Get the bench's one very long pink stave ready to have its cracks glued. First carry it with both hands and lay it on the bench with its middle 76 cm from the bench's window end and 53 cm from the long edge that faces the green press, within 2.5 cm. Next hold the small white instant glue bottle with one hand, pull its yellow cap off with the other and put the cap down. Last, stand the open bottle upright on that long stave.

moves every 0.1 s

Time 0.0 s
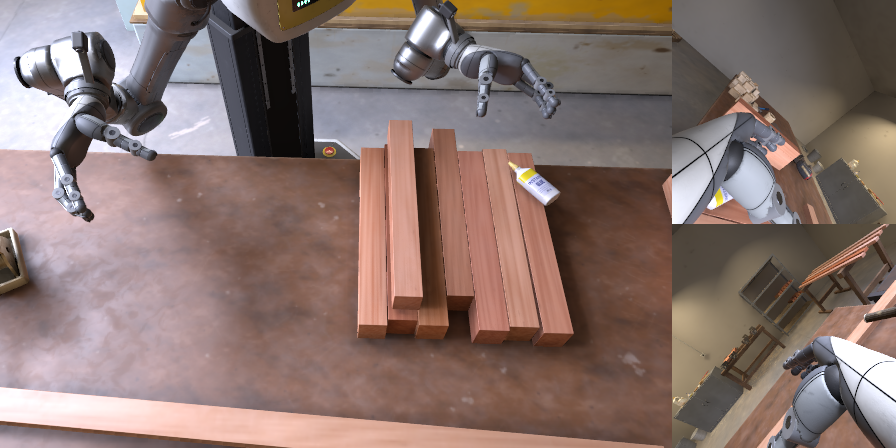C556 R420651372575519436434515427104t509490633i525612635m507613635r489613631e389710471 L577661419509511401400498491104t509510633i525388635m507387635r489387631e565715527

R500499502 L500499501
Lt501495501i500497499m500499500
R500499501 Lt504473505i501484493m500490499r500496499
Lt511435500i503469481m499475495r498487496
Lt517408479i503465474m499463487r495468484
Lt517417465i503475479m498461478r494468482
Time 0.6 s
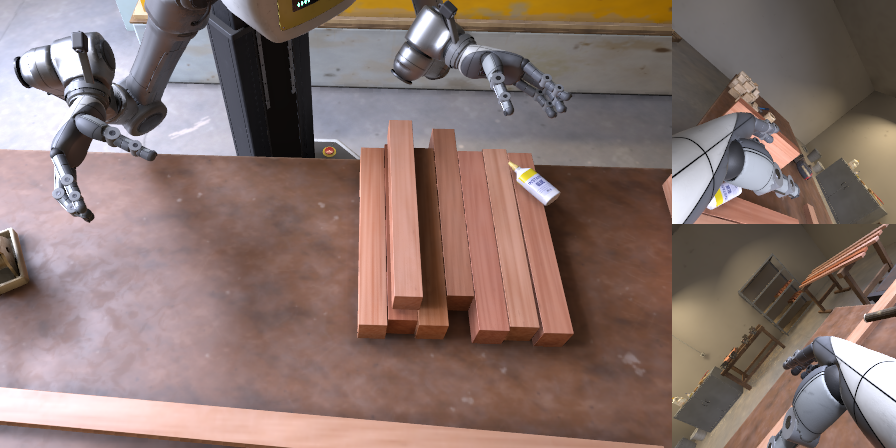C556 R420651372575519436434515427104t509490633i525612635m507613635r489613631e389710471 L577661419509511401400498491071t519448634i527360620m506361630r486370626e565715527

L500499502t511450470i501488488m499479486r495473480
Li501495494m499489490
Lt501494494i500496496m500495494r499495494
Lt501496496r499499498
R501501500500499503500t501503501i500497501m500496500r500496500 L502499499501502499500
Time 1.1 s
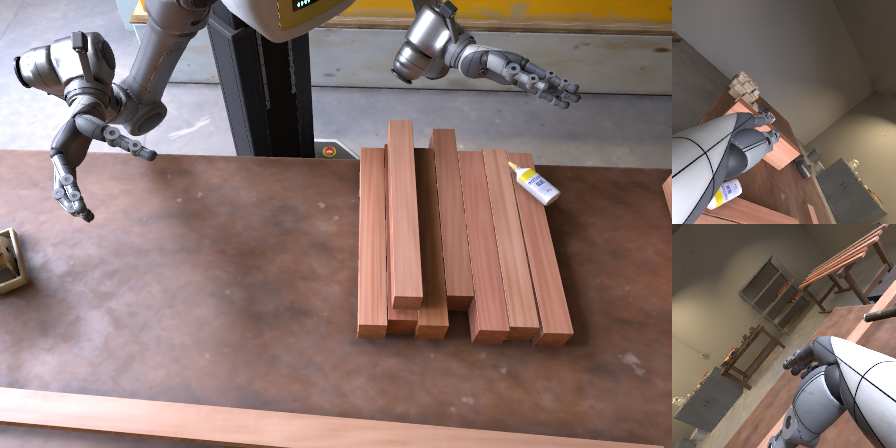C556 R420651372575519436434515427104t509490633i525612635m507613635r489613631e389710471 L577661419509511401400498491040t530397603i528348608m505335611r481344606e565715527

R503504497500497507500t501507501i500493501m500493500r500493500 L504499495504505498500i501497496
R505507493499495512500t502510500i500490500m500490500r500490500 L507498491506508496500
R506510491499494515500t500505501i500499500m500498500r500495500 L508498488508510495500i501496495
R507511490500493517500t500520501i499492501m500494500r500496500 L510498487509511494500i500496495e535481499
R506511489500493517500t500500499i500499500m500498500 L510497486510512493500i500498497e539477499
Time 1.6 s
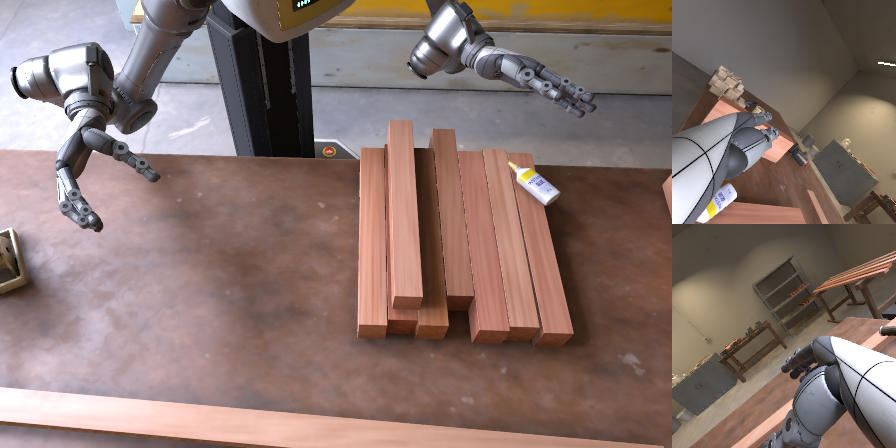C556 R422657367574536443439500421086t511502635i525604636m506604635r489603631e384706469 L580661413495522403400506506040t530396601i529345605m505335610r481344605e577709527

R507511489500493518500t500498499i500499499m500497500 L510497485510513493500i500498497e538474498
R508511488500493518500t499493499m500499500 L510497485510513494500e536472498
R508511486500494518500t500514500i500494501m500495500 L510497485511512494500i500498498e535470497
R509510484500494518500t500499500i500499500m500499500 L509497484511512493500i500498498e534467495
R511508482499495518500t500504500i500496500m500499500 L508496483511512493500i500498497e532465492
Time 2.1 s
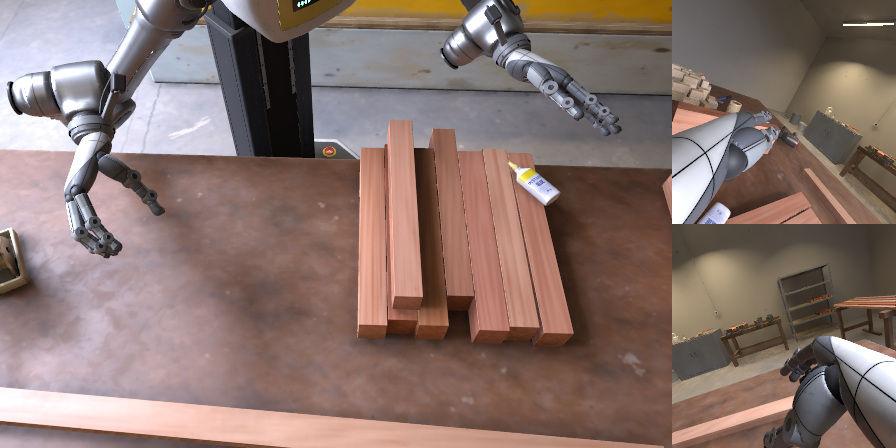C556 R426664359565560452453482414073t512509635i525599636m506598635r489602631e375699461 L584661404477542412406514531040t530396601i529345605m505335610r481343605e596694525

R512507480499496519500t499492499i500502499m500503500 L507494482511511493500i500498497e530463488
R513506477500497519500 L505491480512510493500
R513504474500497519500 L503489477513508493500i500498497
R514503471500498519500i500501500e498481455 L499487475514506492500
R517502468499499519500t500499500e503481451 L495484473515505492500
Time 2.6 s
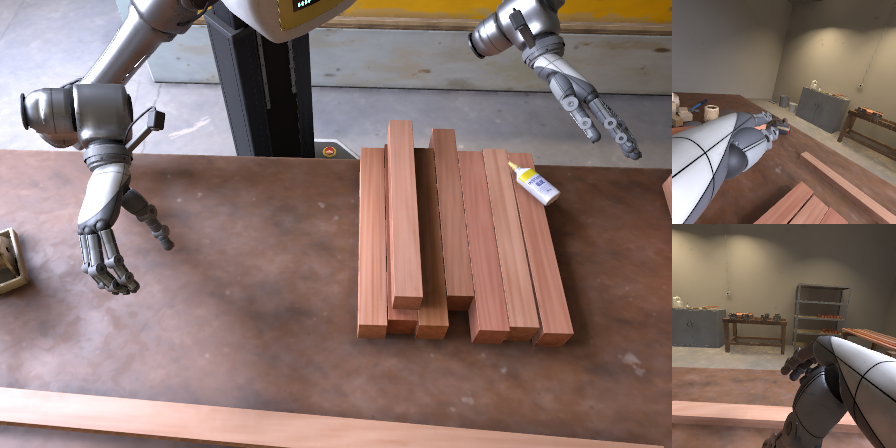C556 R433669345543579456468468411083t511502634i525601635m506601635r489602631e371690441 L586658392470564429415516550039t530396601i528346606m505335610r481343605e609673514

R518500464498500519500e506479448 L492482470515503492500i501498498
R519498461498501519500e509476446 L489479469515500492500i501498497
R520496459498502519500e515474445 L486477469515498491500i501498497
R521495457498503518500e520473446 L484477471514497491500
R520494459498504517500e523475450 L484478474512496492500i500501500
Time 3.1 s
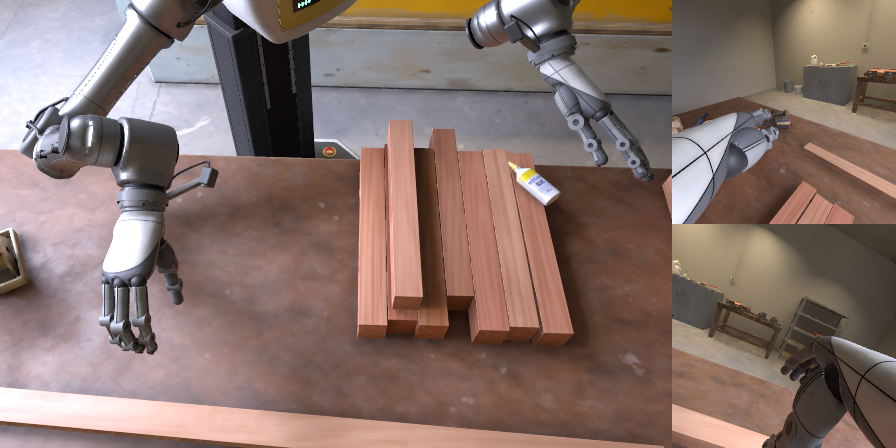C556 R442670323512588454479456412084t510501634i525601636m506601635r489602631e376677413 L580649376480584450417513555040t530396601i529344603m505335610r481343605e606648488

R519493462498504515500e522475456 L485480477510495493500
R517493468498503511500e514465463 L486482481508495495500
R514493474498502509500e505455469 L488485485507496495500
R508494484498502506500e501464480 L492489491504497496500
R503496494e502484491
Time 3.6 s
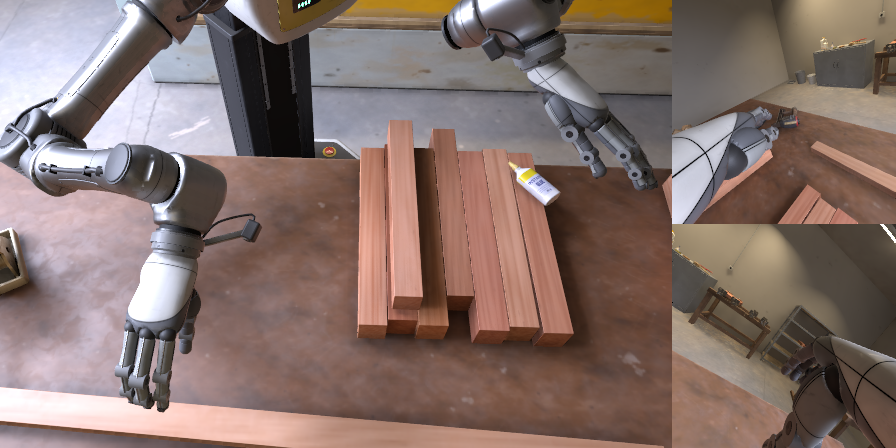C556 R448667306491587451484450415084t510501634i525601636m506601635r489602631e382659395 L574642366492592462415513550039t530396601i529346604m505335610r481343605e595633471

hold
L500499502500500500500
hold
hold
hold
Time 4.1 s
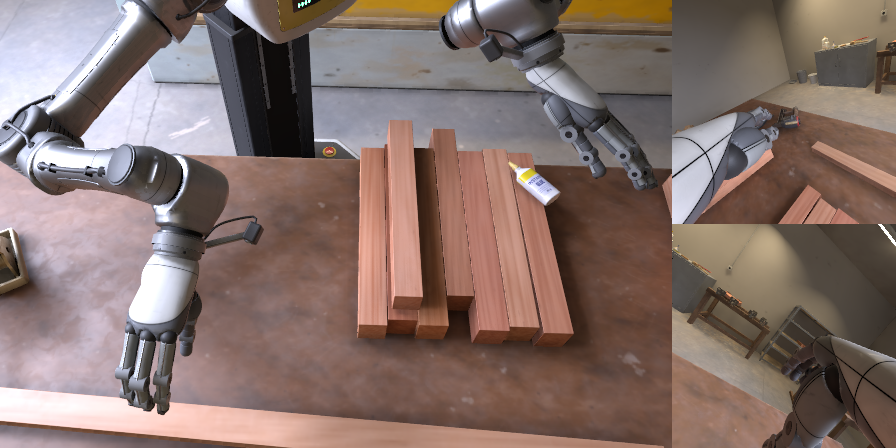C556 R448667306491587451484450415084t510501634i525601636m506601635r489602631e382658395 L573641366493592463415514550039t530396601i529346604m505335610r481343605e594633471

hold
R501497503 L501498503
hold
R500498503 L500498503
hold
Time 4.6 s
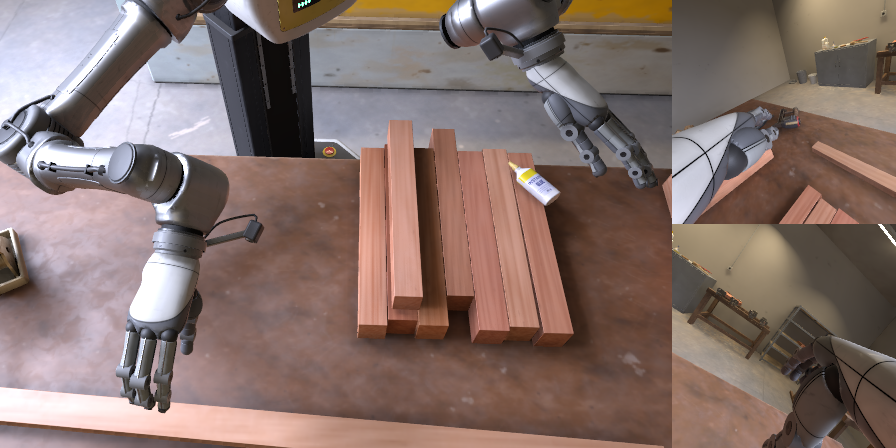C556 R449667306491587451484450415084t510501634i525601636m506601635r489602631e382658395 L573641366493592463415514550039t530396601i529346604m505335610r481343605e595633471

hold
L500500501
R500502501e502505499 L500503501e499503499
R500508501e502512499 L500509502e499509499
R500516501e501518499 L500515502e499517499
R500521501e501522499 L500521502e499522499
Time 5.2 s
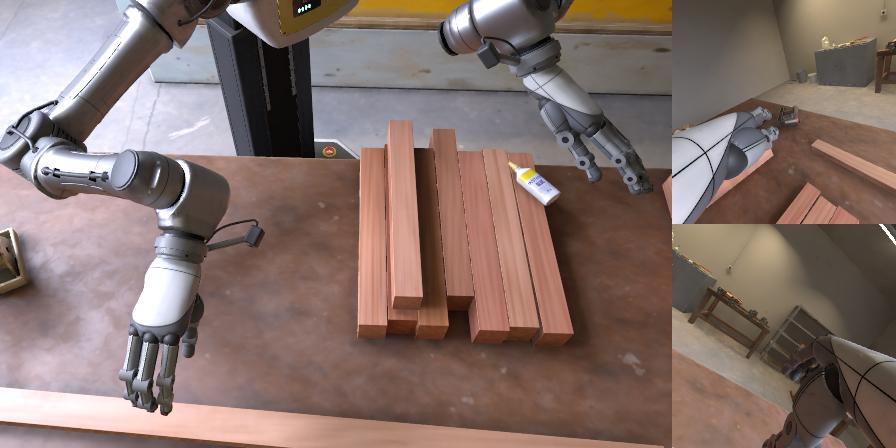C556 R449671306491587451484450415084t510501634i525601636m506601635r489602631e382662395 L573645366493592463415514550039t530396601i529346604m505335610r481343605e595637471

R500525502e501525500 L500526501e499525499
R500526502e501526501 L500526501e499526499
R500522502e501523500 L500522502e498524499
R500519501e501521499 L500520502e499521499
R500518501e502522499 L500519502e499521499
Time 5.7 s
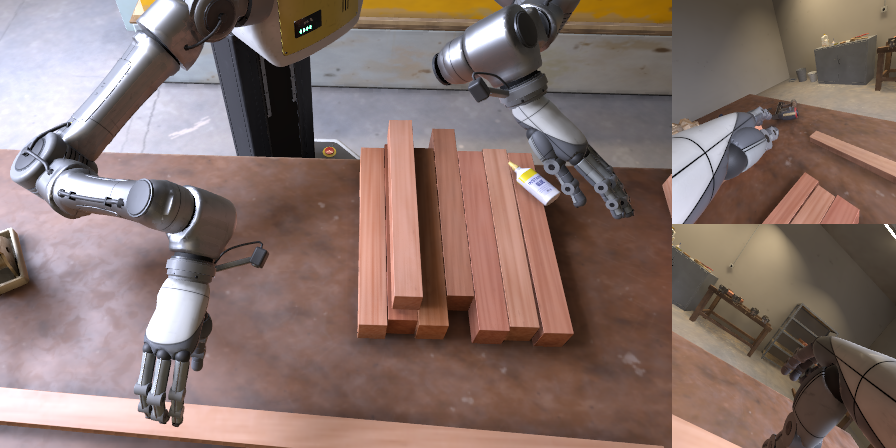C556 R449685306491587451484450415084t510501634i525601636m506601635r489602631e382674395 L573659366493592463415514550039t530396601i529346604m505335610r481343605e595650471

R500519502e502522499 L500519502e499521499
R500518502e501521499 L500519502e499520499
R500519501e501521499 L500520502e499521499
R500519501e501522499 L500519501e498521499
R500520502e501523500 L500520501e498522498
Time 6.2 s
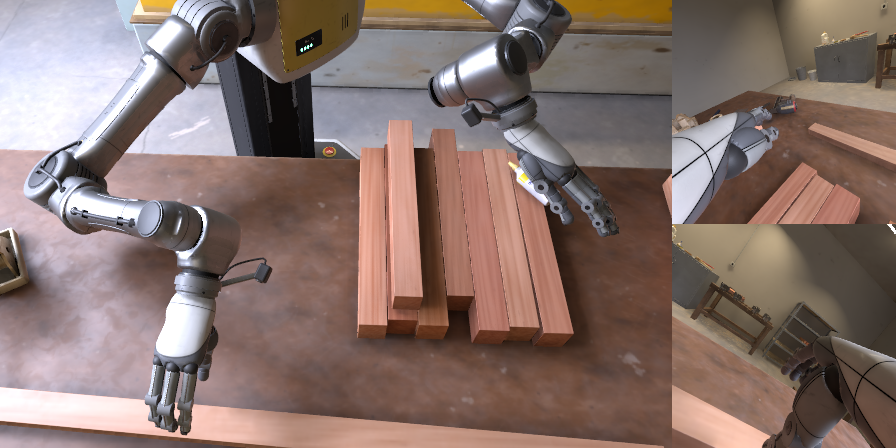C556 R449696306491587451484450415084t510501634i525601636m506601635r489602631e382685395 L573670366493592463415514550039t530396601i529346604m505335610r481343605e595661471

R500518502e501522499 L500519501e499520499
R500515501e502520498 L500516502e499518499
R500510501e502517498 L500511502e499515498
R500504501
hold
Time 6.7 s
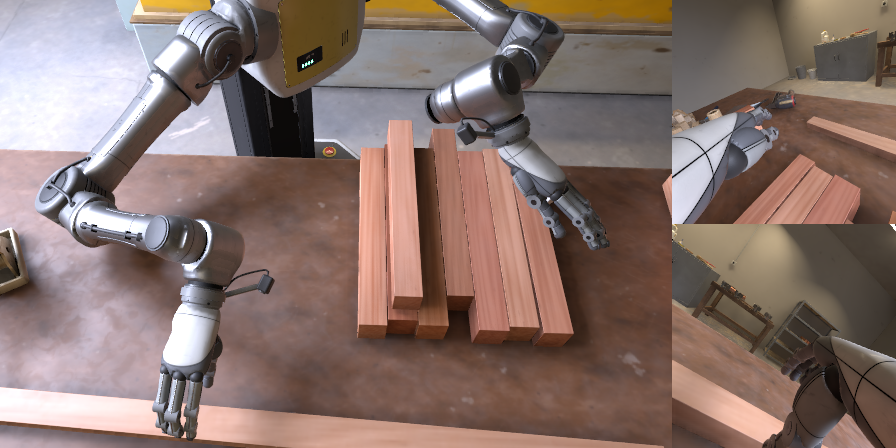C556 R449703306491587451484450415084t510501634i525601636m506601635r489602631e382694395 L573678366493592463415513550039t530396601i529346604m505335610r481343605e595669471

hold
R500500502
hold
R500500501t500501500i500499500m500499500r500499500 L500500500
R500503500504499499500t501505500i500496500m500495500r500495500e499492497 L495503495499502502500
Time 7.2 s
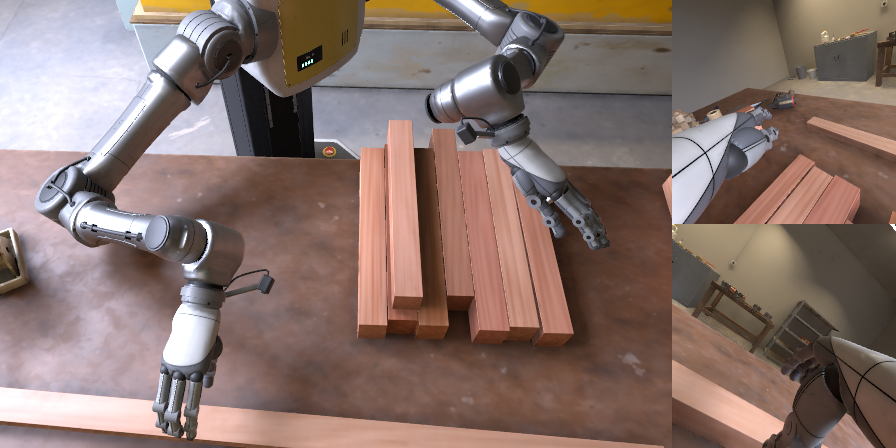C556 R449703306491587451484450415084t510501634i525601636m506601635r489602631e382694395 L573678366493592463415514550039t530396601i529346604m505335610r481343605e595669471

R500507497509498499500i500495500e498483494 L488506488497505504500
R499511495514497498500t501505500i500495500m500495500r500495500e502486493 L482510481496508506500
R499514494517496498500t501505500i500495500m500495500r500495500 L478512476495509507500
R499515494516496498500t501505500i500495500m500495500r500495500 L476513473494510507500
R500515495515497497500t501505500i500495500m500495500r500495500 L475513472494510508500
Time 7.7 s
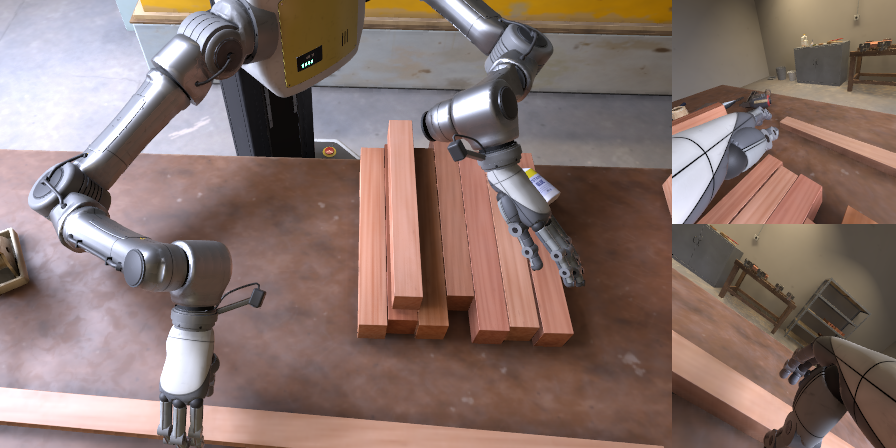C556 R449711304496596474488473404068t512509634i525593635m506593635r489593631e383688391 L563683354478588459421508561039t530396601i529346604m505335610r481343605e589674467

R500516497513497498500t501505500i500495500m500495500r500495500 L475513472493510508500
R499518498510497499500t501505500i500495500m500495500r500495500 L476514472493510508500e483511490
R499516499508498499500t501504500i500495500m500495500r500495500 L477514473494510508500
R500514500506499499500t501504500i500495500m500495500r500495500 L478511475494509508500
R500508501t501504500i500495500m500495500r500495500 L480510478494508507500
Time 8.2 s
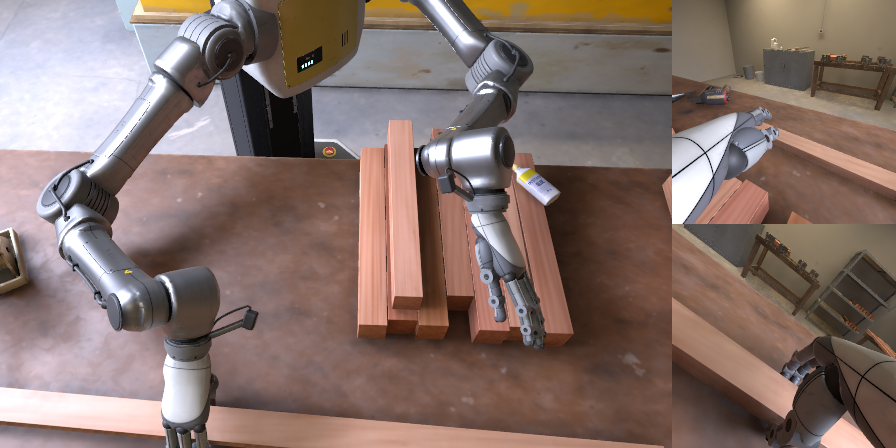C556 R449720303499600492491492401053t513516634i524585636m506585635r489585631e387690389 L549690339457580458434504575039t530396601i529346604m505335610r481343605e580679461

R500502501501500499500t501504500i500495500m500495500r500495500 L483509481495507506500
Ri501500500m500499500r500499500 L486508484496506505500
Rt501504501 L488506487496504504500
Rt500505500i500496499m500498499r500499500 L493503493497502502500
Rt502522496i499485497m500492498r500497499 L498501498
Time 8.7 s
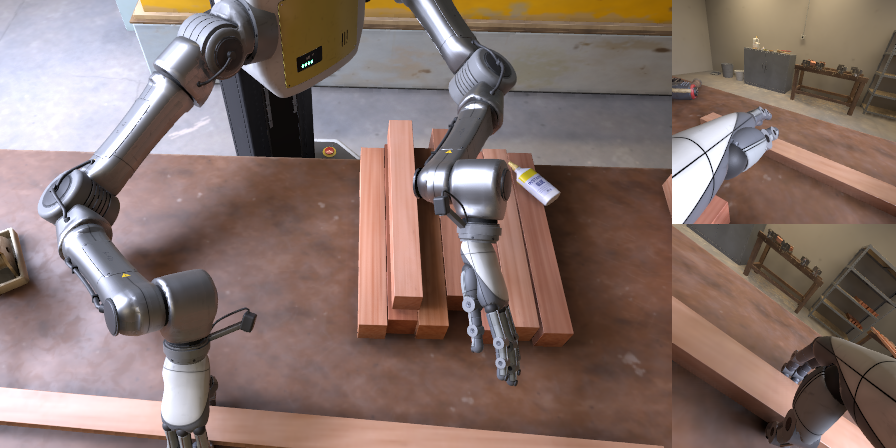C556 R449720303500600494492494401050t513517634i525583635m506583636r489584631e387690389 L542694330447573458441504581039t530396601i529346604m505335610r481343605e572681458

Rt504538489i498477495m500487497r500494499
Rt504544485i498474493m500485496r500493499
Rt504543485 L500500501
R500501503t505544485i497473493m500484496r500493499 L500506499
R500502505499499500500t504544485 L499514496
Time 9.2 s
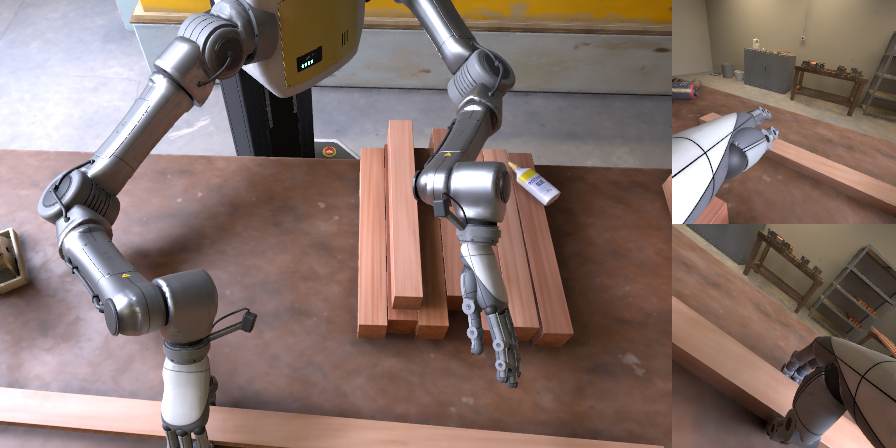C556 R449720303500600494491494401046t514520634i525582635m507582635r489583631e387690389 L542695330447573457441504581039t530396601i529346604m505335610r481343605e572682458

R500502508499497500500t504543485 L499522494i500500501
R500502511499497501500t504542485i498471492m499483495e496506505 L500525493500500500500e487504495
R501502512499497501500t504542485 L500525493e488500495
R501502512500497500500t504542485 L500522494e489497494
R500502511500497500500t504542485 L500518495e491495495
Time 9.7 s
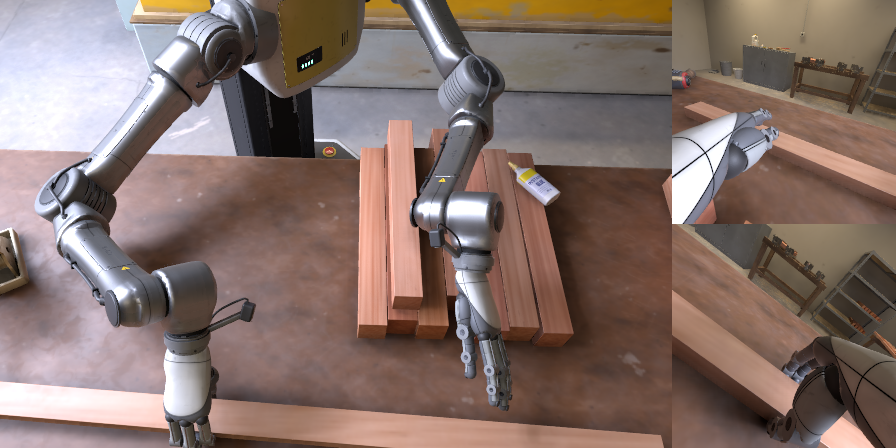C556 R449720307500600493496493400046t514521634i525583635m506583636r488583631e385691391 L541709325447573458441504581039t530396601i529346605m505335610r481343605e567683456

R500502509500497500500t504542485 L500514496e492493495
R500502508500497500500t504542485 L500512498i500500499e492496496
R500502507t504542485 L499510499e491498496
R500502506500498501500t503541485 L500508500e492499497
Rt503542485 L500506501i500499500e494498497
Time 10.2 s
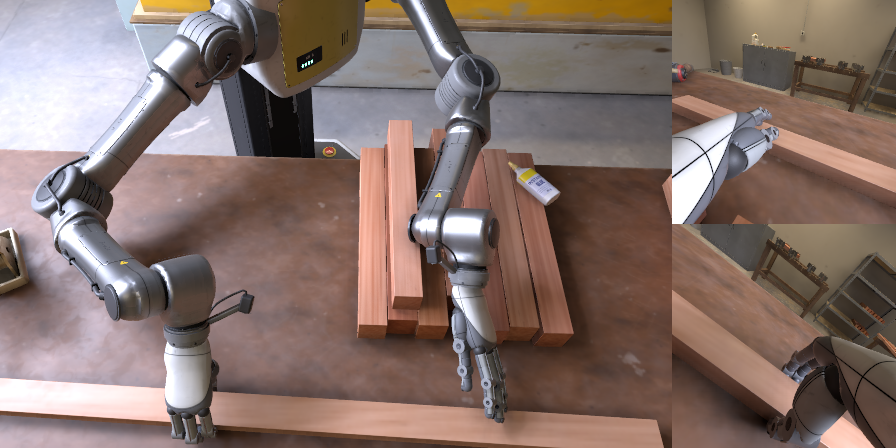C556 R449720309500600493498493400046t514521634i525583635m506583636r488583631e383691393 L541716323447573457441504581039t530396601i529346604m505335610r481343605e564682455

Rt503541485 L500504502
Rt503541485
Rt503541485 Lr498502502
Rt503541485 Lr497502502
Rt503541485 L500501502
Rt503541485 L499498500r497502503
Rt503541486 L498495497r496502503e489490494
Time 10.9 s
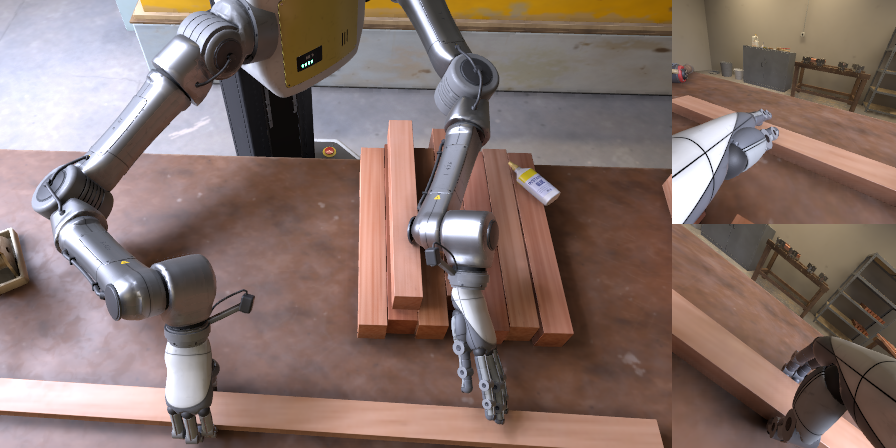C556 R449721309500600493498493400046t514521634i525583635m506583636r488583631e383691393 L541716323447573457441505581040t530396601i529345605m505335610r482343604e564681454

Rt502541485 L498497498e491489494
Rt502541485 L499502500r497501502e492494496
Rt502541485 Lr499501500
Rt502541485 Lr498502502
Rt502541485
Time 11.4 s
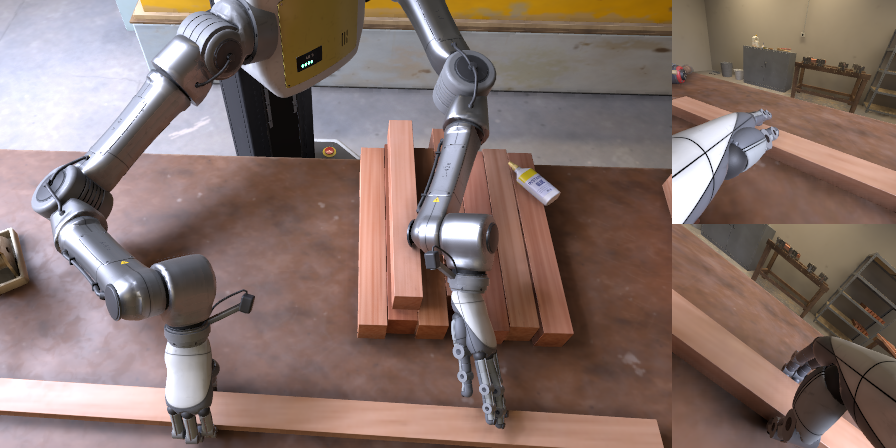C556 R449721309500600493498493400046t514521634i525583635m506583636r488583631e383691392 L541716321448573457441505580040t530396601i529345605m505335610r482343606e562678453

Rt502541485 Lr497503503
Rt502541485 Lr497502502
R500500503500498500500t502541485 L498498503r497501500
R500497503t502541485 L498495503501501502500e498492497
R501492503t502541485 L499490502e498487497
R504485504499498499500t501542485 L502487502r497500498e498485497
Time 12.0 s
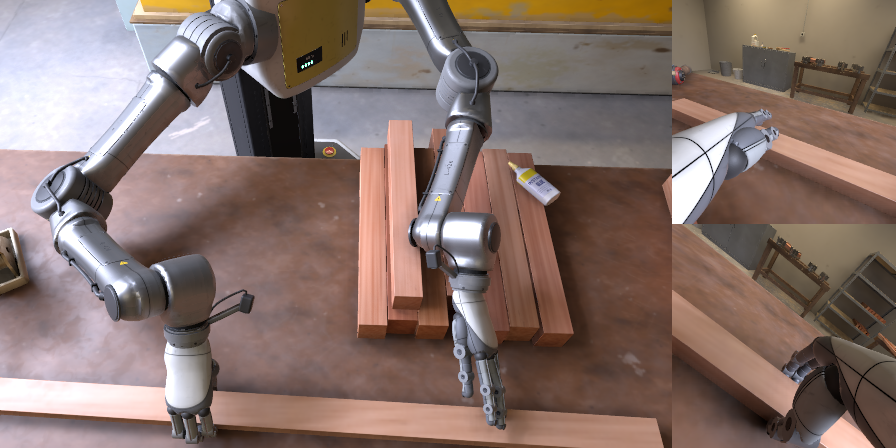C556 R449720309500600494498494400046t514520634i525582636m506582636r488582631e383690392 L541714320447573457441504581040t530396601i529345605m505335610r479347610e563676453

R509480504t501542485r501492499 L508484504500499501500r499498496e503485498
R513476505t502543484i498472492 L513483506500498500500r501497496e506485501
R518477506t502544484 L516485508500498500500r501497496e508488501
R521475505t502544484m500485495 L519487508500498500500r501497495
R525477506500500500500t502545484i498474492 L522488508500497501500r500496494
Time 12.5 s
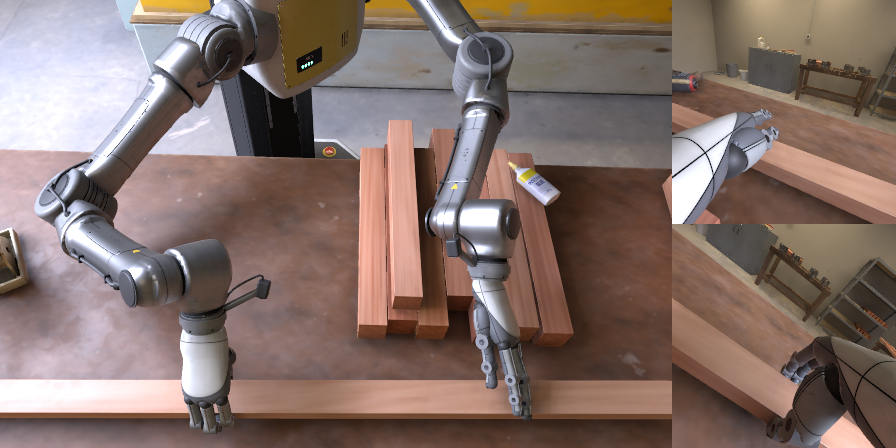C556 R458712311501600493500493400046t513519634i525580636m506581636r489581632e387688389 L549707321449573455438505578040t530396601i529345605m505335610r482346609e569669454

R529481507t502545484 L526489508500496501500r500496494
R534487508t502545484e529506484 L531492509500496500500r499496493
R537491508499501500500t502545484e531510485 L534495509500496500500r499497495
R538494508t502545484e532507485 L535499509500495500500
R537495508t502545484e530506487 L534501510500495500500r498498496
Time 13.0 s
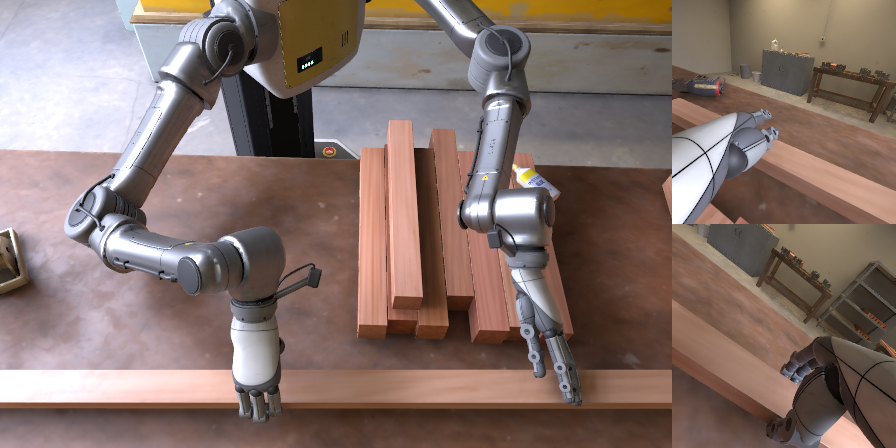C556 R477710314501600493499493400046t513519634i526580635m507581636r490582632e401690381 L567705324453573451432505573040t530396601i529345605m505335610r482344607e577667458

R535496508t502545484e527497487 L532502510500496500500r498498496
R533498508500501499500t502545484e525494488 L531503509500496501500r498498495
R528501507t502545484e521500492 L525506507500496501500
R522505505t502545484e517500494 L520509506500497500500r498497494
R516506504t502545484e511495495 L514510506500498500500r499497494
